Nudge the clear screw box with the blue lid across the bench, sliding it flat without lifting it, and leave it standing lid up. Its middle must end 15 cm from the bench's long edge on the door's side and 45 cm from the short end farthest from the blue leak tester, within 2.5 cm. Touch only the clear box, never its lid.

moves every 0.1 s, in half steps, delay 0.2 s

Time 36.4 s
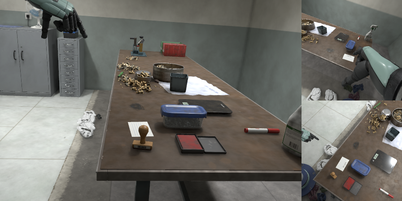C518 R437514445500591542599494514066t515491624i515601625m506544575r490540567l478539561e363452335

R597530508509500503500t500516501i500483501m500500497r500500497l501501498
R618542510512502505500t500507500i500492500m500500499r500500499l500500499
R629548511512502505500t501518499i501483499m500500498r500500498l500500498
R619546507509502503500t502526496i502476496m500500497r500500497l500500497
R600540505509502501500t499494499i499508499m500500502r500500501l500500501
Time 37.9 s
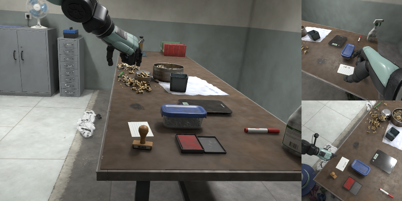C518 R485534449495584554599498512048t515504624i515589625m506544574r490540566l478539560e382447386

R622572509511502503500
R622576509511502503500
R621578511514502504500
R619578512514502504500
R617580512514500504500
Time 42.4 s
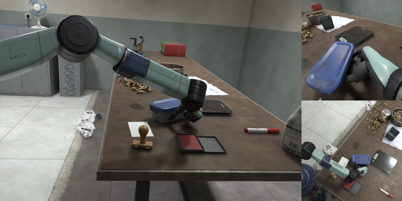C518 R533589488453574548574503568047t515504624i515590625m506544574r490540566l478539560e453517418

R446502544507468508500
R436502545507470508500t501500500
R430502544507474508500e490518522
R431502540507478508500
R435502534504486507500
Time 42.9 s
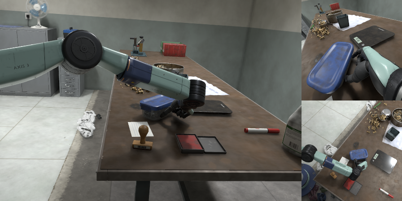C518 R521589496440570539557503582047t515504624i515589625m506544574r490540566l478539560e454524419

R444500530504490505500i500498501
R455500522
R467500516
Ri500499500
Rt501501500i500501500
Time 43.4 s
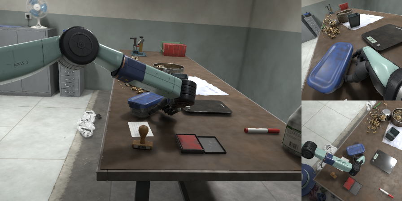C518 R511589502435567536551503586047t515504624i515589626m506544574r490540566l478539560e451522423

Rt500502500m500500499r500500499l501500499
Rm500500498
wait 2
R509496495t500499501i500502500
R521492487t500492501i500508500m500500501
R536478474t500485499i500514498r500500501l500500501
R547462463t501485498i501513498m500500502
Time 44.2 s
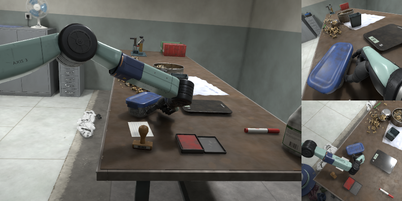C518 R510589502435567536551503586048t515504625i515591626m506544573r490540565l479539559e450520424

R546440452m500500501
R540420446
R528406441e503450474
R517400440
R507410448
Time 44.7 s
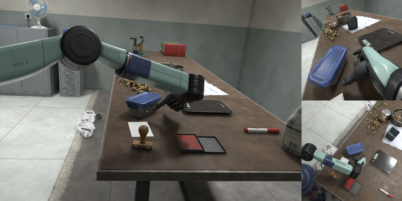C518 R517581495435567536551503586072t515488623i516606624m506543574r490540566l479539560e454520419

R499424456
R498452471
R497474484
hold
hold
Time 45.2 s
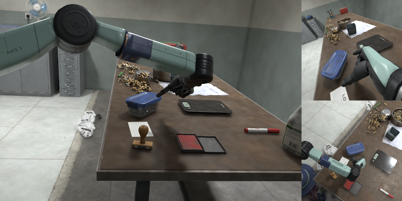C518 R519563485435567537552503586072t515488623i516606624m506543574r490540566l479539560e452507414

R500500500
hold
hold
hold
hold
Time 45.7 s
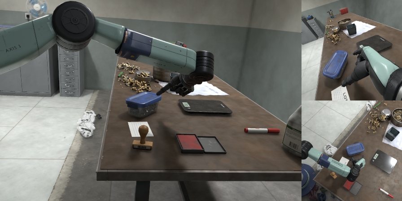C518 R519563485435567536551503586072t515488623i516606624m506543574r490540566l479539560e452507414

hold
hold
hold
hold
hold
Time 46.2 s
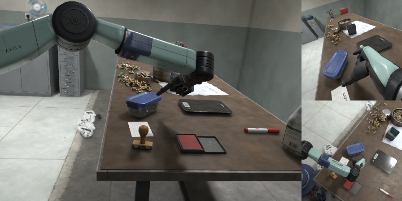C518 R519563485435567536551503586072t515488623i516606624m506543574r490540566l479539560e452507414

done
